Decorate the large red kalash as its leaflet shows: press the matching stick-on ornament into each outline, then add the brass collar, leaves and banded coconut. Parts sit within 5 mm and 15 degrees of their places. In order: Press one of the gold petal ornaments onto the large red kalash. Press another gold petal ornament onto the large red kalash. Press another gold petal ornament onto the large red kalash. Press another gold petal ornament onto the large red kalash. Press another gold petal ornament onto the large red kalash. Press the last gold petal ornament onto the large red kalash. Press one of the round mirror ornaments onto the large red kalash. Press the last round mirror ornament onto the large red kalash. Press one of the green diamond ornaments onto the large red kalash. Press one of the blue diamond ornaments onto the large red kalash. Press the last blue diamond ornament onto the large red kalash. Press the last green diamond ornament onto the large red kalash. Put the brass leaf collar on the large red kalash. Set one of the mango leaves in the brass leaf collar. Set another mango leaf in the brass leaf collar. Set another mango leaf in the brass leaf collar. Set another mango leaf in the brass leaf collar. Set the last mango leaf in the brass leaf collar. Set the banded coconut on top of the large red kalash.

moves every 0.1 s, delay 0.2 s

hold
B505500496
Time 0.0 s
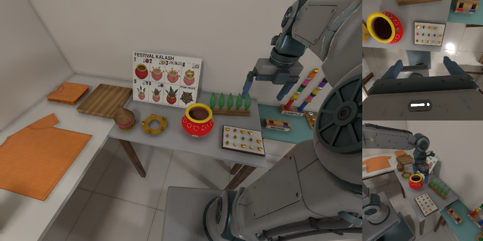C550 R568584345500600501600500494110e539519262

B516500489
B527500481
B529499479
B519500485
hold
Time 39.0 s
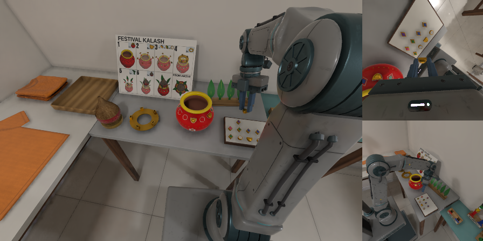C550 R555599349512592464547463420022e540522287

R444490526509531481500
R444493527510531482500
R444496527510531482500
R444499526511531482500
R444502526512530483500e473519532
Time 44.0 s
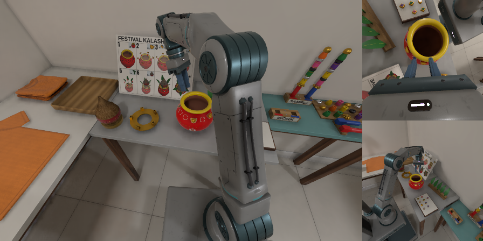C550 R507596373527591468463479410031e523534311

R558502474490464522500
R558507474492464522500
R557512474492464522500
R555516474494464523500
R553521474495464523500
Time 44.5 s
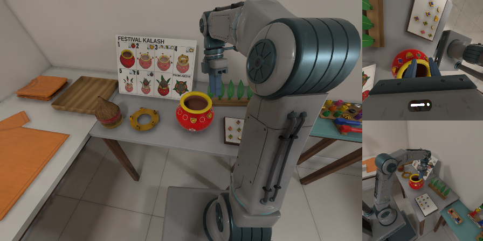C550 R538595359512593464539462416031e540524294

R552526474496464523500
R549530474497464523500
R544537475498467522500
R537540476499471519500
R525537482499480513500
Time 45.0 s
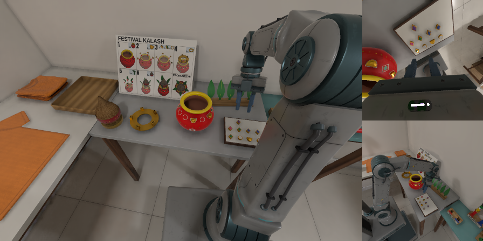C550 R564607346498592460590484460031e548523290

R514529488500489507500
R506517494
hold
R500501500
hold
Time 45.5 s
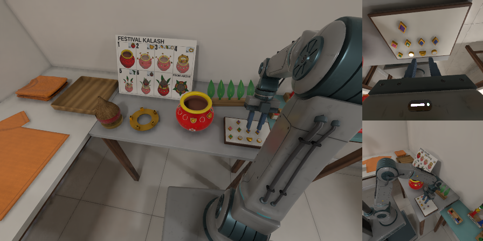C550 R574622339493591458599500483031e552525293

hold
hold
R499512495
R498524489
R498528487
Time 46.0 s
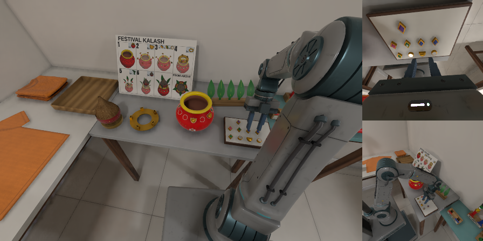C550 R574622339493591459599500483031e552525293

R498523489
R499513493
R500505497500500501487
R500500500
hold
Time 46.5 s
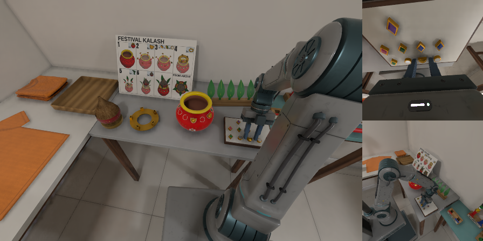C550 R573633334493591458599500483022e553526294

R500500500500500499494
hold
hold
R500497500
R499486501
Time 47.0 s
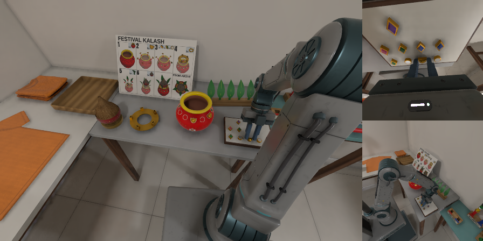C550 R573633334493591458599500483022e553526294

R495472502501502499500
R485458503504506494500
R473451505507511489500
R461452508510515485500
R454457510511518484500
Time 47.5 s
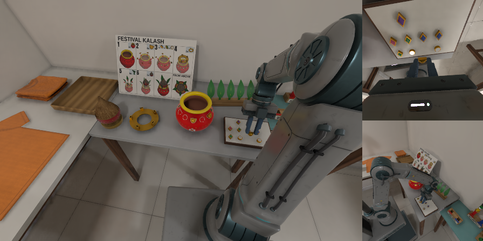C550 R567618336497593464597493475022e547522283

R449464511513519484500
R446468512514519484500
R443473512515520486500
R441477513516520487500
R440482513517520488500
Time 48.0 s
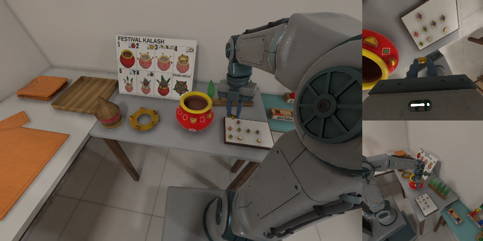C550 R542600341516597484579478443022e537519266

R439487513517519488500
R438492513518519489500
R438496513519519491500
R438503513519518492500
R442509513517516494500
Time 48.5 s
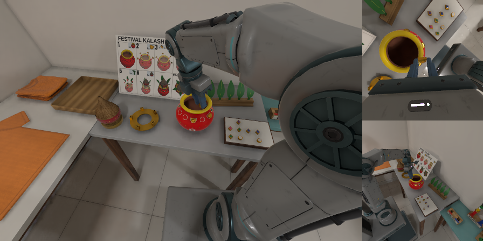C550 R511593348533594505551487415022e534519270

R454516511512511496500e490508541
R470518508507506498500
R487513504
R495505501501501500500
R500500500
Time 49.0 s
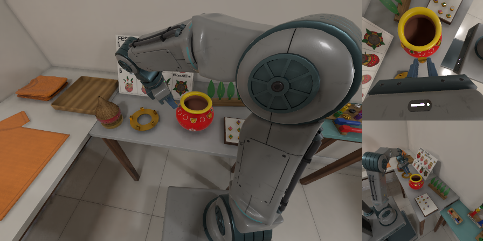C550 R491600352542589516535500406022e529523287

hold
hold
hold
R504509501499499500509
R507518502
R510524503499499500500
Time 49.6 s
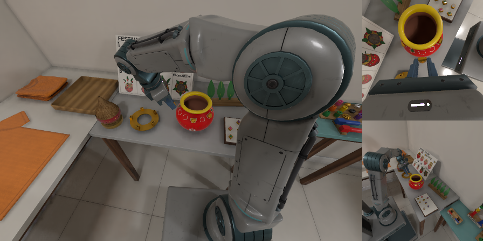C550 R491600352542589516535500406022e529523287

R510524503499499500500
R510519503499499500500
R509513503499499500500
R507507503
R504504502
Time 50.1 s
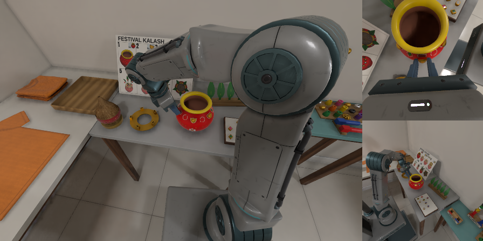C550 R496611354542590515537498407022e530523290

R502502501500500500509
hold
hold
R501500501
hold
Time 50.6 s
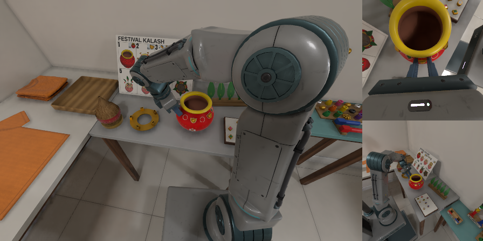C550 R497612355541590515537498407023e530523290

hold
hold
hold
hold
hold
R502501501
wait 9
R502501501500500499515
R502501501500500499508
R501501500500500500497
hold
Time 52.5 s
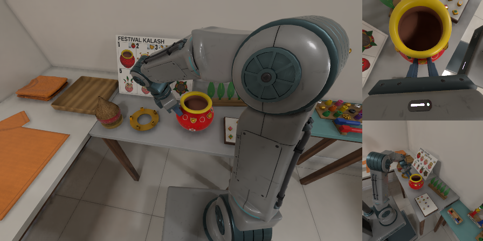C550 R497612355542590515537498407036e530523291

R499500500500500500497
R497498499
R494495498
R492490495
R492482491499499501500
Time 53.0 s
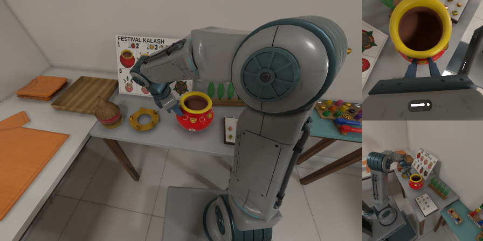C550 R497612354542590515537498407030e530523290

R497473484497497502500
R513470476492493503500
R531472469487489505497
R546481469484487507500
R552488472484485508500
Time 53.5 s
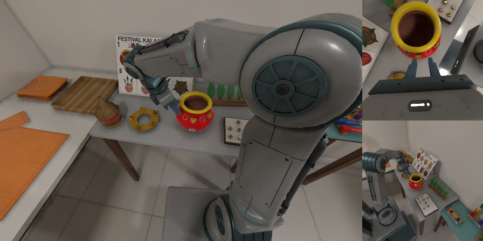C550 R498601347538592511544492410028e532520276

R556497478484484509500
R558501481484484509500
R559506485484484510500
R559509489485484510500
R559512493486484511500
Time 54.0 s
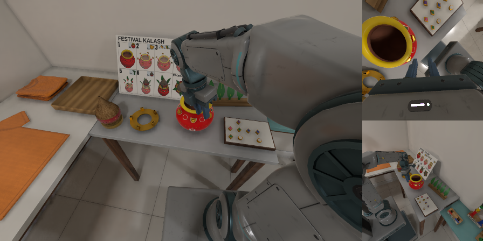C550 R524597335523597494568479429027e534519256

R558514495486484512500
R558517498487484513500
R557520501488484513500
R556522504489484513500
R554524506489484514500
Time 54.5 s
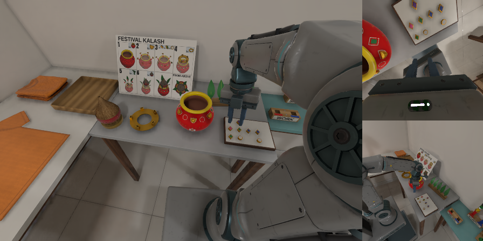C550 R554604332507597475588482456027e539519267

R551527508491485513500
R547530509493487512500
R536528507495492507500
R524523505498496504500
R511513503
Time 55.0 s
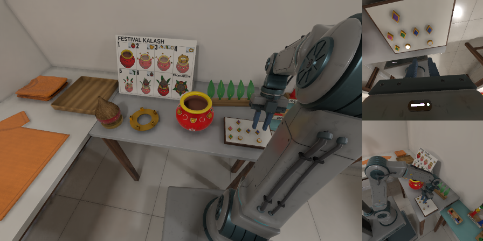C550 R579617335493591459598499481027e552524290

R504504501500499500500
hold
hold
hold
hold
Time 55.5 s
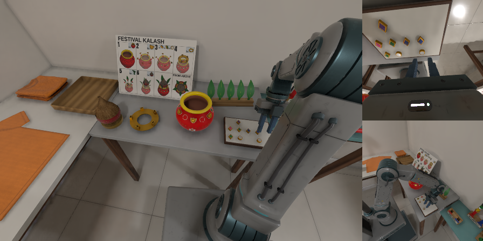C550 R584622336493590458599500483027e554525293

hold
R499500501
hold
R499500500
hold
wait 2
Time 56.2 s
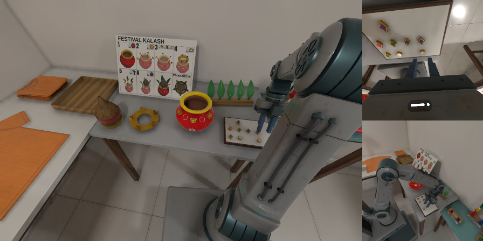C550 R583622336493590458599500483027e554525293

R499512494
R499524489
R498528487
R498523489
R499513493
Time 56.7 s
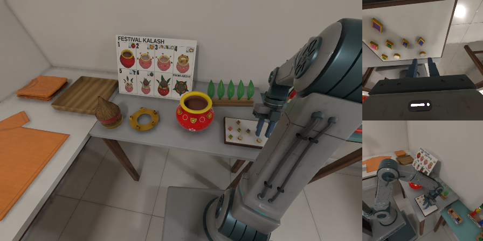C550 R583629333493590458599500483027e554526294

R500505497501500499487
hold
R500500500500500500500
hold
R500500500500500500494
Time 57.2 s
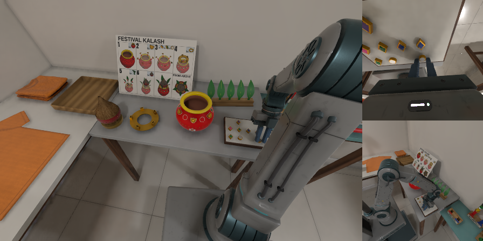C550 R583633331493591458599500483018e555526294

hold
R500498500
R499487500
R495474501501501499500
R483462502505503496500
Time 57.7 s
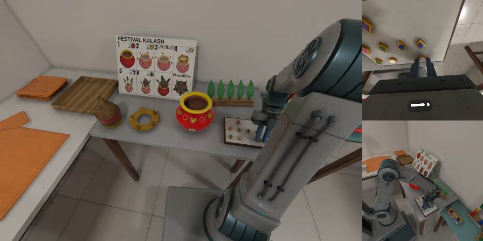C550 R582631331493591458599500483018e554525293

R469457504510506493500
R457460504513508491500
R450467505515509490500
R445474506516509490500
R442477506517510491500
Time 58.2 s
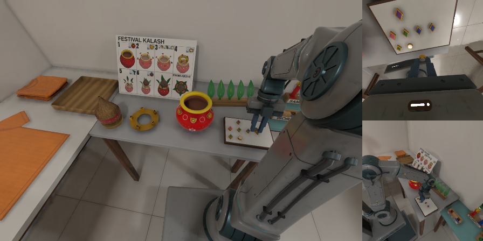C550 R566613333501597475596491473018e542519272

R442480506518510492500
R441483506518510493500
R440485506518510493500e486505466
R440487507518510493500e487505473
R440489508519510494500
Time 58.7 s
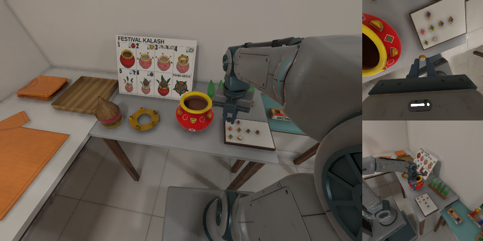C550 R537603336515599504588489454018e533520250

R439491508519509495500
R439494508518508496500
R441498508516507497500
R453505507511505498500
R468510506506503500500
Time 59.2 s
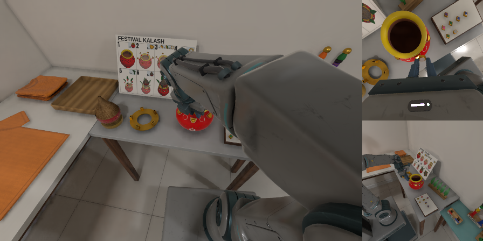C550 R509599339526592529580497439018e529521245

R485508504
R495503501
hold
R500500500
hold
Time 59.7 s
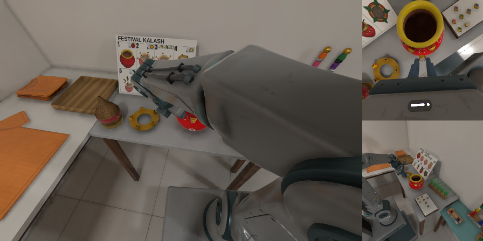C550 R498601341528590535577501436018e529520253

R501505502500500500509
R503513504
R505521507500501499500
R506524508
R507522508
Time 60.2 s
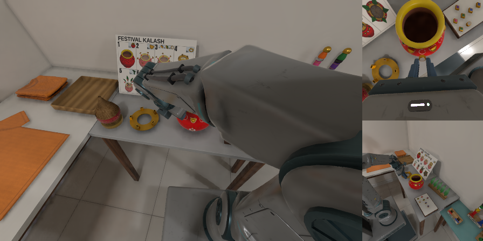C550 R499606343528589535577501436018e530519257

R506516507
R505509506
R504504505
hold
R502501502500500500509
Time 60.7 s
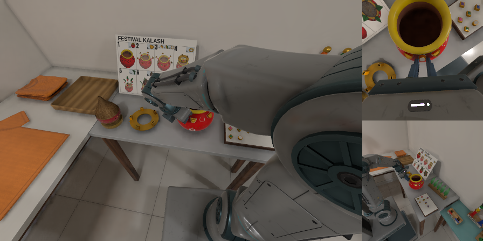C550 R501613346529589535577500436019e531519264

hold
hold
hold
hold
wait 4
R501500501500500499514
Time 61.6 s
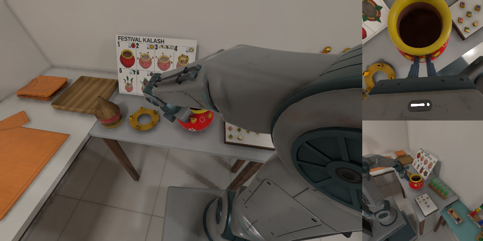C550 R501613346528589535577500436019e531519264

R502501502500500499507
R501501501500500500497
hold
R499499499
R498497497500500500497
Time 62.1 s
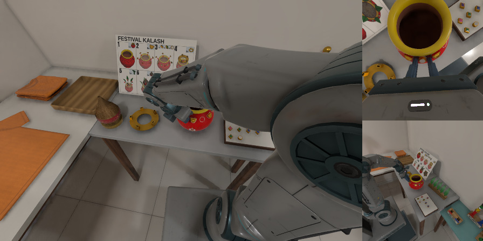C550 R502613346529589535577500436029e531519265

R495494494
R496491490
R504487483497499500500
R517485475492497501500
R534489471485493504500
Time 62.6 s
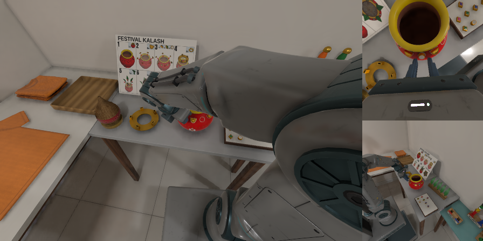C550 R501610342529590534577499436026e530519258

R548496472480490506500
R557503478477488508503
R559507485476488508500
R560510493476488509500
R561511500477487510500
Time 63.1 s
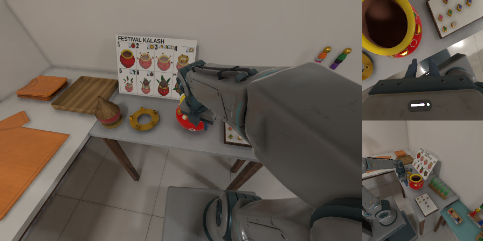C550 R524608330515599507587490452029e531520246

R560513507477487511500
R558515512478488512500
R554518518479489512500
R549519519482489511500
R537520517487492508500
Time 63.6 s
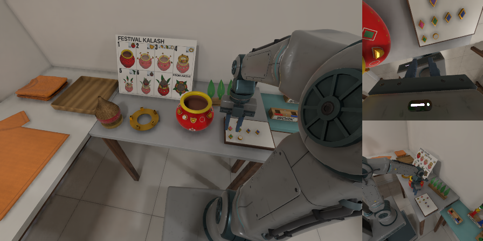C550 R550614333499596474596493473029e538519267

R524519512493496504500
R511512506
R504505503
hold
R500500500500500500500
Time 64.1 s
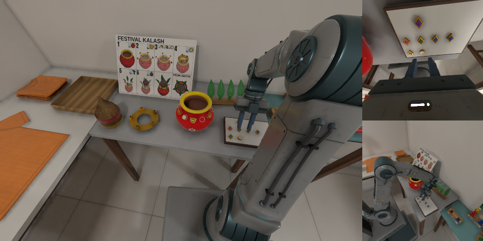C550 R564622340493591458599499483029e549524291

hold
R499506497
R498518491
R497526487500500501500
R497526488
R498518492
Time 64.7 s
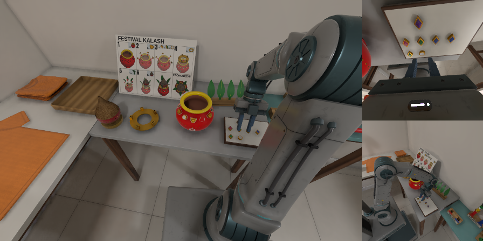C550 R563627337493591458599500483029e549524292

R499509496
R500502499501500500485
hold
hold
hold
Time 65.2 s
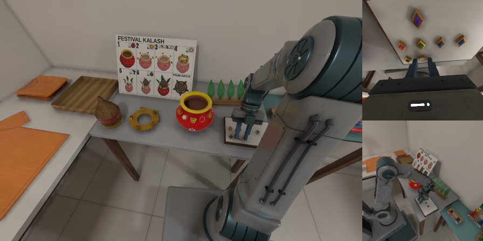C550 R563633335492591459599501483018e549525293

R500500500500500500494
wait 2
Re495500502
Re490500503
R500500500e488500504
Re488500504
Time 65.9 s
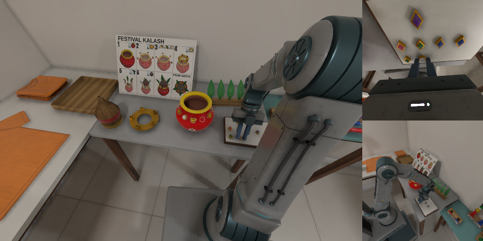C550 R563633335492591459599501483018e549525293

Re488500504
Re487501504
Re487501504
Re487501504
Re487501505
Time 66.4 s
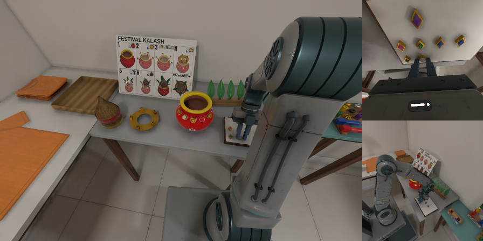C550 R563633335492591459599501483018e541525296

R500497500500500499500e488501502
R499486500e493497492
R495475500504498501500
R485465500514493504500
R473460501523489506500
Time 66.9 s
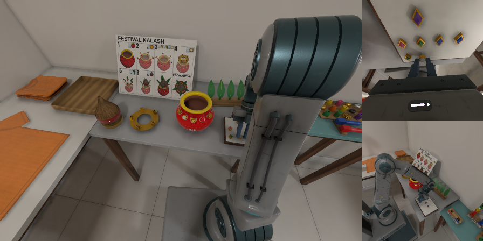C550 R562628335493592460599501484018e537524292

R463459500529486506500
R458462501531484505500
R455465501533483504500
R452467502533483502500
R451471503532484501500
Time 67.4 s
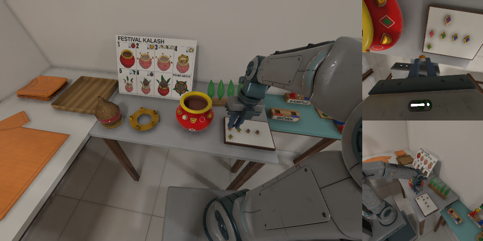C550 R544609335489599505599510512018e546520250

R454479504528486499500
R464492504519491499500
R475502504510495500500
R487504503504498500500
hold
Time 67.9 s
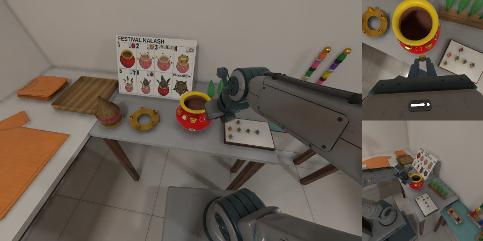C550 R524601337485590541594500534018e553525230

hold
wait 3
R501500500
hold
hold
hold
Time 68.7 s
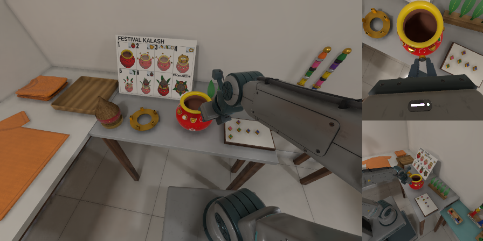C550 R523601337485589542594500534018e553525230

R499509504500500501509
R497519507
R496526509
R496524509
R497519509
R497512509
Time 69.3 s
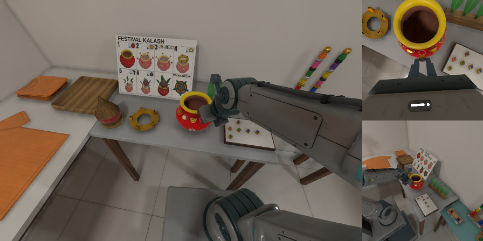C550 R522609340484589542594500534018e551523237

R497506507
R498503504
R499501502501500500509
hold
hold
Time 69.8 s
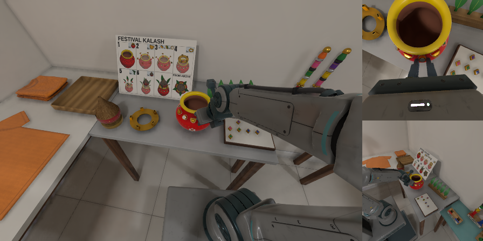C550 R521613343484589542594500534019e549521242

hold
hold
hold
hold
hold
hold
hold
hold
hold
hold
R500501501
R499501502
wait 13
R500501502500501500515
R499501502500501500507
